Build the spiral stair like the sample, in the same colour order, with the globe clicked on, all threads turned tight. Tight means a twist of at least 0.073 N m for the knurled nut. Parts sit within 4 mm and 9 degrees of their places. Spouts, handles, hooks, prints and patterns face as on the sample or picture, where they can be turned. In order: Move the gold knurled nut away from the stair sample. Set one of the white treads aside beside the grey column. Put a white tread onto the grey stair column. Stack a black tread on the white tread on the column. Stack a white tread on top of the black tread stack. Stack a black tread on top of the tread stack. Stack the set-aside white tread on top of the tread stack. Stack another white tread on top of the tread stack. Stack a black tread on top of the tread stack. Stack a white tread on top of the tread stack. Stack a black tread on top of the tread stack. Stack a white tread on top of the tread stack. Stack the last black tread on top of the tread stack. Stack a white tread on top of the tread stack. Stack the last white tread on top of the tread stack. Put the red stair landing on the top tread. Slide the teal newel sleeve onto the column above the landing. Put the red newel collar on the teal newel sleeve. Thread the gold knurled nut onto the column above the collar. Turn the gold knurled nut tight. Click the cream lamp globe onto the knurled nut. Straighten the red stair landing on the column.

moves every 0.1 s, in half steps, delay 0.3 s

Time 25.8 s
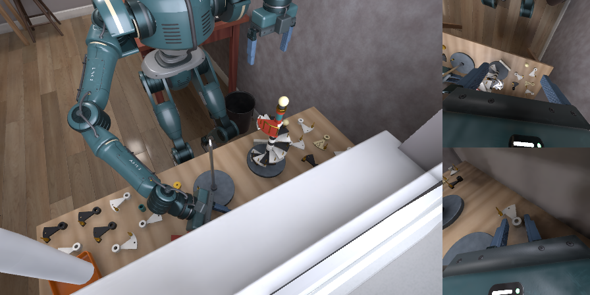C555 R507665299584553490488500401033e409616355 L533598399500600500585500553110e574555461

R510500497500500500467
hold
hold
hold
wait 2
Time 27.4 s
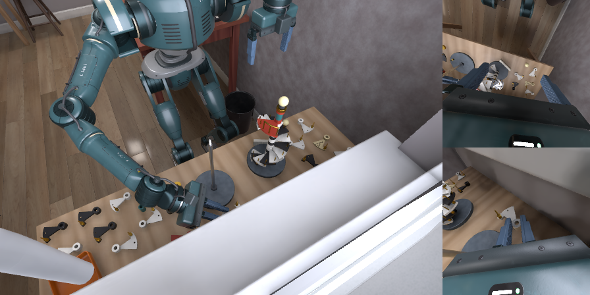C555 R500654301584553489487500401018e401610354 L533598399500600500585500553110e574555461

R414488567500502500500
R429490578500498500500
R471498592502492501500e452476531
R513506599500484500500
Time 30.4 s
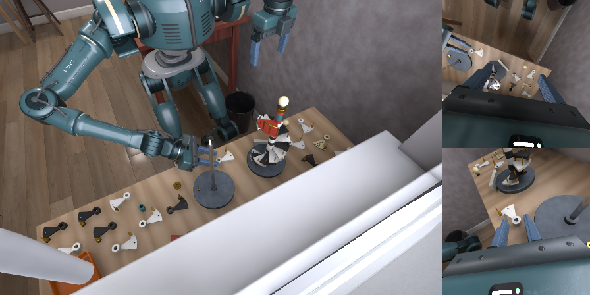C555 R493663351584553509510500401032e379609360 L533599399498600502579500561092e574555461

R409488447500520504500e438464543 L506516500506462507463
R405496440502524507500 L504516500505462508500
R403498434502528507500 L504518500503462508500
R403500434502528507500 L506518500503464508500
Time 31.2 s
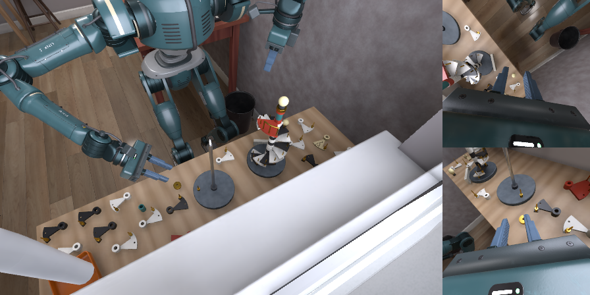C555 R455656331580559486483500402032e355596377 L536607399485599506535500594033e577559463

R403498434502526507500 L504518500501462509500
R401500434503526508500 L505516498501462509500
R403500434504526506500 L505516498499464508500
R403500434504526506500 L505516498499464508500e508504524
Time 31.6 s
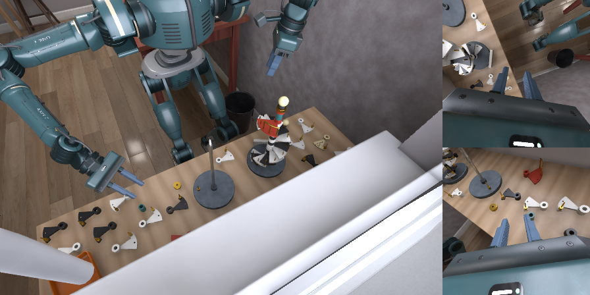C555 R434656317573563472463500407032e350591384 L537611399478597501507500600033e579561467

R401498434503528508500 L507516498499462508500
R403498434503528508500 L507516498497462507500
R409500441502524505500 L505516498496462509500
R420500445503522503500 L505518498496462509500
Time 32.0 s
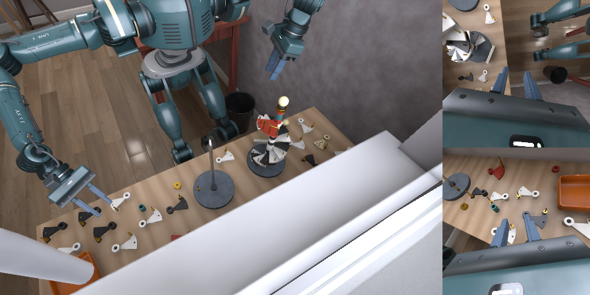C555 R413656303563567460446501416032e348589386 L538614399472596494479500598033e581563471

R441500460503516503500 L507518498495462507500
R463500475501510503500 L507516498495462507500
R481498488499506502500 L507514498495464509500
L507516498495464507500e504504527
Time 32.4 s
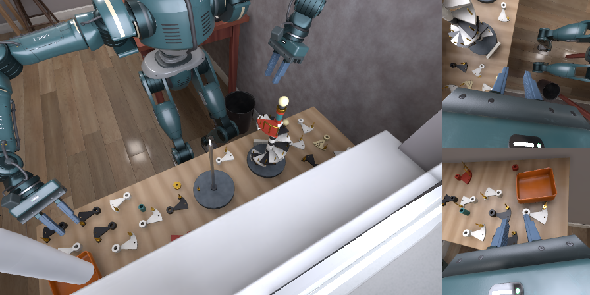C555 R395655291553570452432501426032e348590386 L539618398469594484452500588033e583565477

L507518498493462506500e502500527
L506516496493462506500
L508516497493462506500
L507516498492462505500
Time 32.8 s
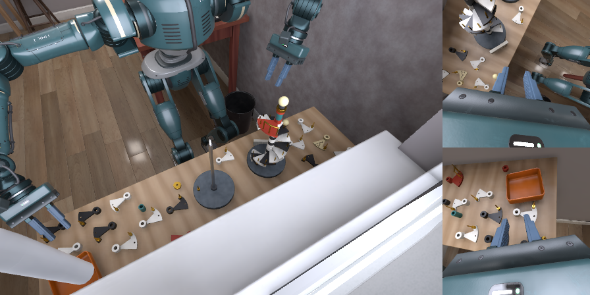C555 R391655289551571450430500429032e349590385 L540621398471591472430500572033e584567483

L507516498492462503500
L507516498492462503500
L510518497492462503500
L511518498490462503500
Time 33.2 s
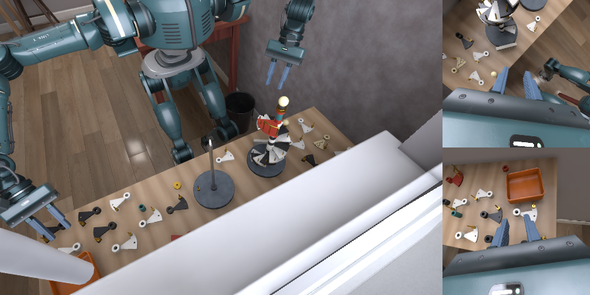C555 R391655289550571450430500429032e349590385 L542625398477588459413500549033e585568488

L513518501490462503500
L513520501490462503500e499498504
L514522501491462501500
L516522502491462501500
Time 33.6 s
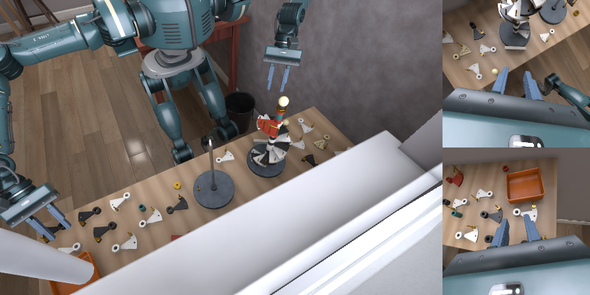C555 R391655289550571450430500429032e349590385 L544629397488585449403500523033e585569490

R500500500 L519524505491460501500
L523526507492460499500
L525528508492462499500
L527530508490462498500
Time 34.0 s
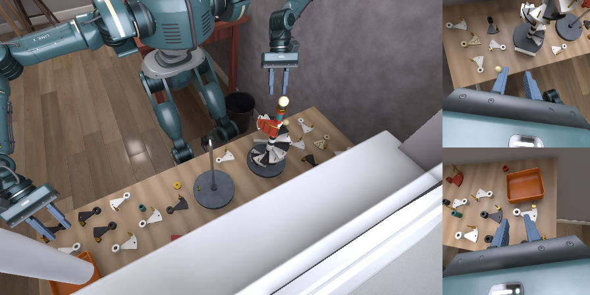C555 R391655289550571450430500429032e349590385 L547633398503582442400500495033e585570491

L530534512490462498500
L534536513493462497500
L539540515493462497500e503520482
L542544519491460495500
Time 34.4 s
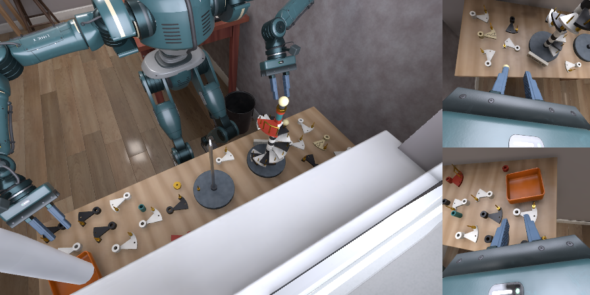C555 R391655289550571450430500429032e349590385 L552640400521578440405500467033e587574488

L545546522491462495500
L547546523493466495500
L538536517495474496500
L525524512497482497500
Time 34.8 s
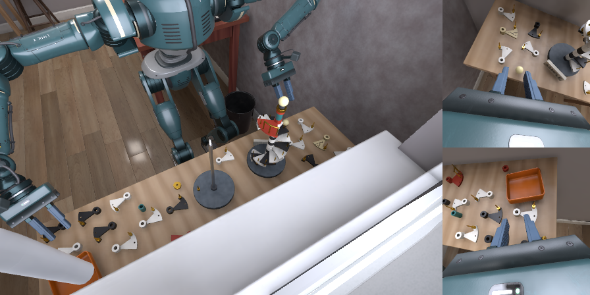C555 R391655289550571450430500429032e349590385 L561649403539573445418500442033e587579485

L512512507
L503504503500496500500
L500500500
hold
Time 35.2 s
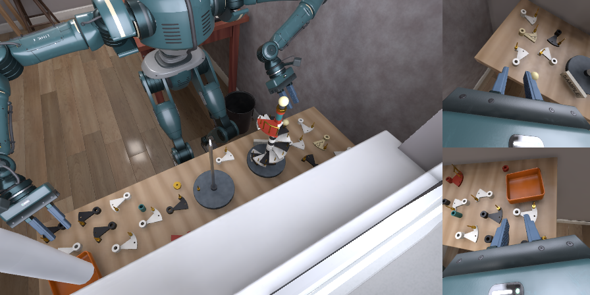C555 R391655289550571450430500429032e349590385 L568655407550570450429500429033e588585483

hold
hold
R507506494
R513512488
R524524477
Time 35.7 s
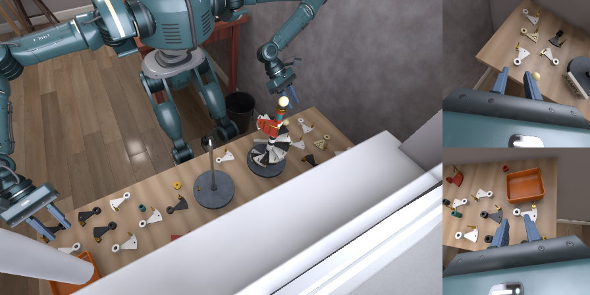C555 R391655289550571450430500429032e349590385 L568656407551570450430500428033e588586483

R529530470
R527532474
R519528479
R511522487
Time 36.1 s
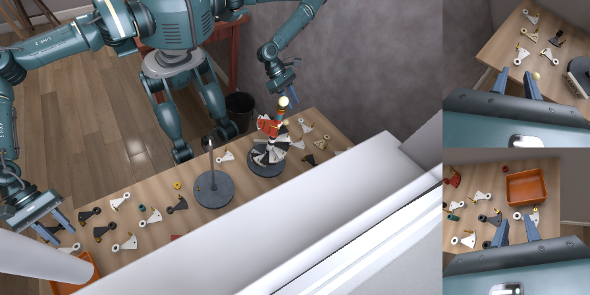C555 R395659285551570450430500429032e351592382 L568656407551570450430500428033e588586483

R507516492
R503510497
hold
hold
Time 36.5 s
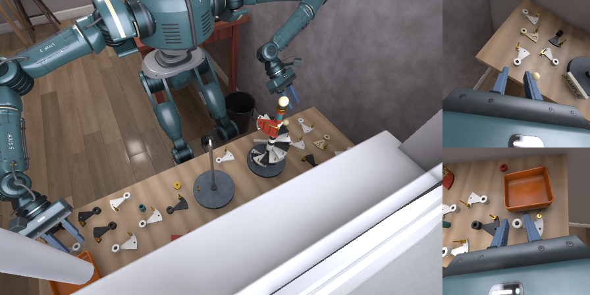C555 R398664282551571450430500429032e355597377 L568656407551570450430500428033e588586483

R500498500500502500468
hold
hold
hold
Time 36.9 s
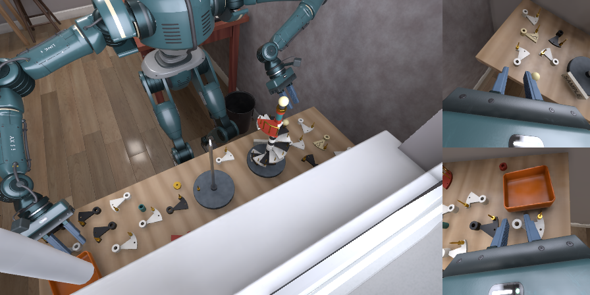C555 R399665281550571450430500429031e356597376 L568656407551570450430500428033e588586483

hold
hold
R500486500
R502470501500498500500
R507442498500496500500
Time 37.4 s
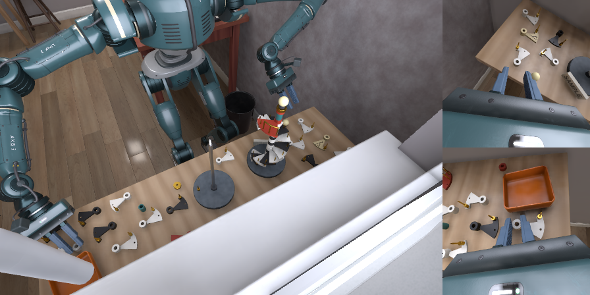C555 R399665281550571450429500429018e356597376 L568656407551570450430500428033e588586483

R520422497500492500500
R547420495500484500500
R579430496500474500500
R596442507500474500500e521494474
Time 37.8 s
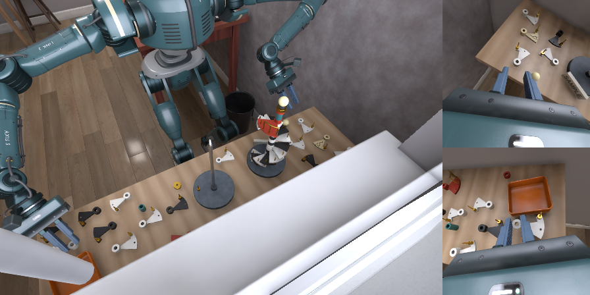C555 R400656281551571451430500428018e355595377 L568656407551570450430500428033e588586483

R596452524500478500500
R595454537500482500500
R597460544500484500500
R596460546501486498500
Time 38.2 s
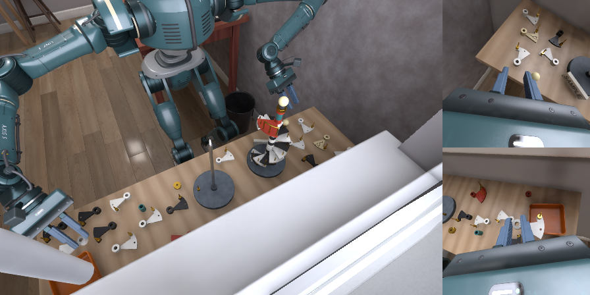C555 R416642282558571460443500418018e358594374 L568656407551570451430500428033e588586483

R593458547501488498500
R592456551
R589454552
R582452553500504500500
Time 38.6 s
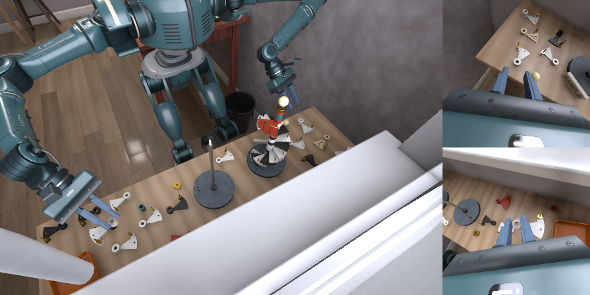C555 R436633291562571466452500412018e360593372 L568656407551570450430500428033e588586483

R580450555500508500500
R575446555500516500500
R572446558503522499500
R567444560503526499500e538480474
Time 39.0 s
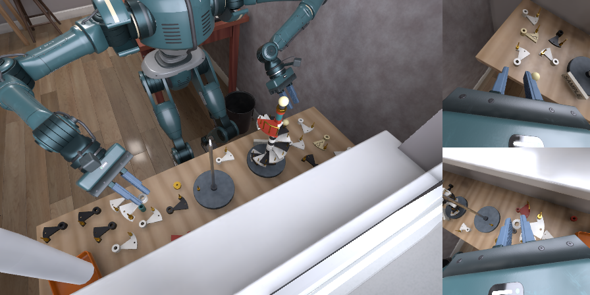C555 R455623302562571466452500412018e363592369 L568656407551570451430500428033e588586483

R564442561502530501500e549472468
R562442561502534501500e564468463
R561442558500534500500
R558446555500532500500
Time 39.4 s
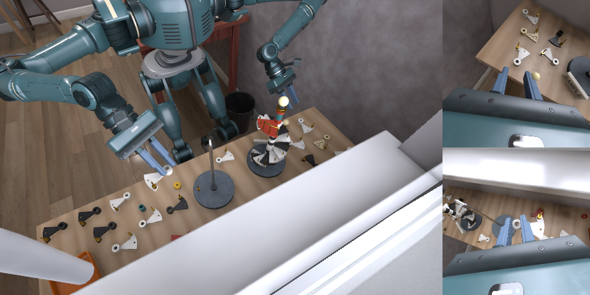C555 R470611314556571456438500422018e369589364 L568656407551570451430500428033e588586483

R551450550500530500500
R536464535500522500500
R522478521502514501500
R509490510
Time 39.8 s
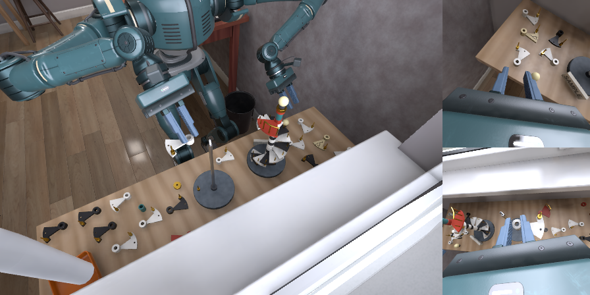C555 R483599326543570444421500439018e385582356 L568656407551570451430500428033e588586483

R503498503500502500500
hold
R500502500
hold
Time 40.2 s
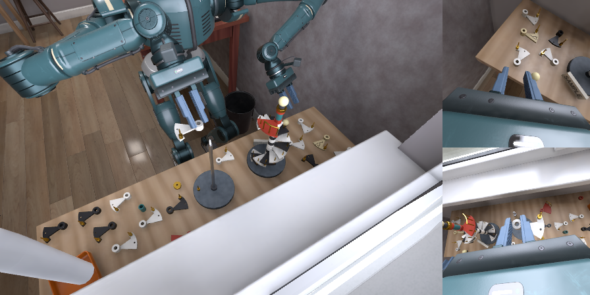C555 R487594331538571441416500446018e395577353 L568656407551570450430500428033e588586483

hold
R508500490
R518502481
R526506472
R528506468
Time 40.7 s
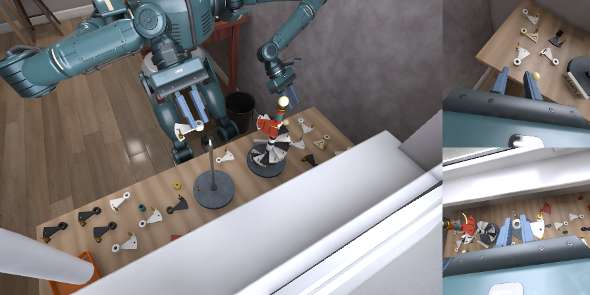C555 R487595331538571440416500446018e395577353 L568656407551570450430500428033e588586483

R522508476
R514514486
R507524494
R501536498
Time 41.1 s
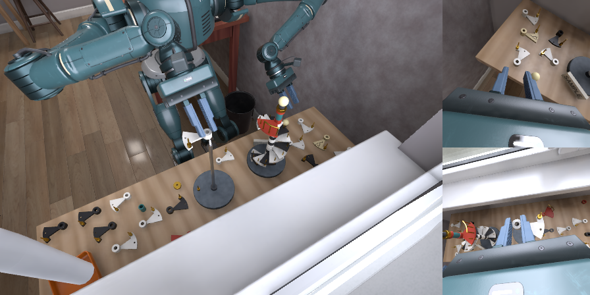C555 R493596325538571441416500446018e400578352 L568656407551570451430500428033e588586483

R499550502e487516499
R499566502
R502584501
R500602500
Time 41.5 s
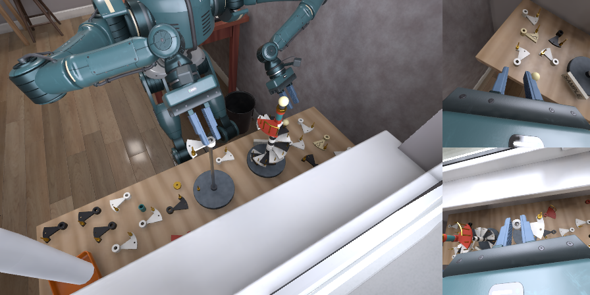C555 R494602323538571440416500446018e401580352 L568656407551570450430500428033e588586483

R500608500
R500610500501500498500
R500610500e499540502
R499606502e501538503
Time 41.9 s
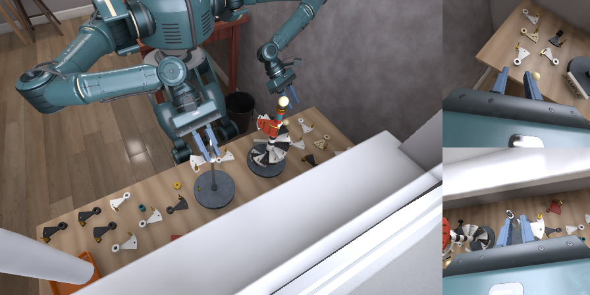C555 R494621324538571440416500446018e399587351 L568656407551570450430500428033e588586483

R499594502
R499582502
R499558502
R499538502502500501500
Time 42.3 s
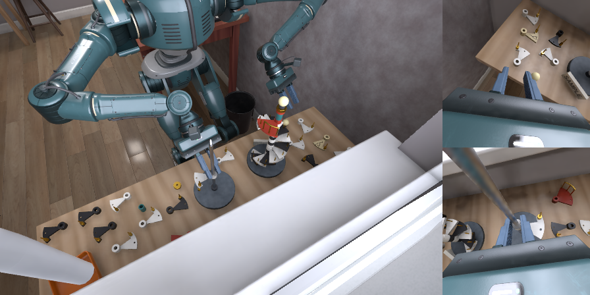C555 R494644323538570440416500446018e398596352 L568656407551570450430500428033e588586483

R500528500
R500530500
R500530500
R499520502
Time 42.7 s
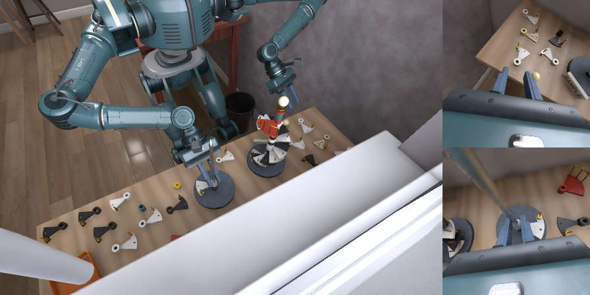C555 R494655323538570440416500446018e399603353 L568656407551570450430500428033e588586483

R499508502
hold
hold
R500504500
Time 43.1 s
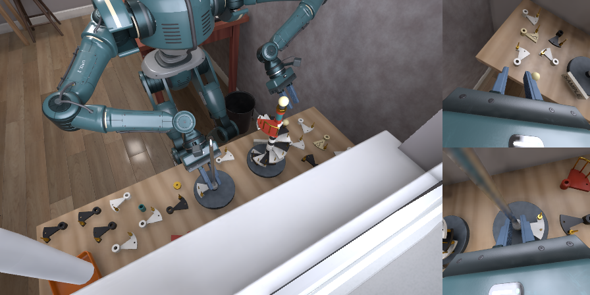C555 R494659323538570440416500446018e399606353 L568655407551570450430500428033e588586483

R500500500502500501514
hold
hold
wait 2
R500498500
